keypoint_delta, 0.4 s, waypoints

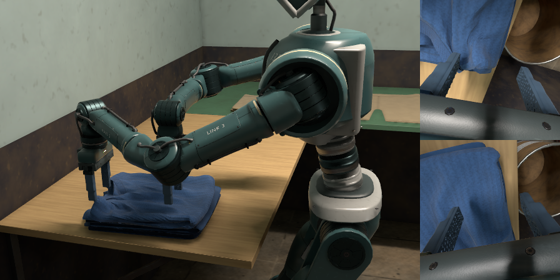R -110 558 1217, 0 100 1, -22 1 -98, 76. L -305 561 1255, 0 100 -1, -23 -1 -97, 76. Base. Camera 1489, -1 33 94, 100 3 0

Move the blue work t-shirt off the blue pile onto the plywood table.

R501503497501500500501499500 L500500500500501500500500500 B500500500
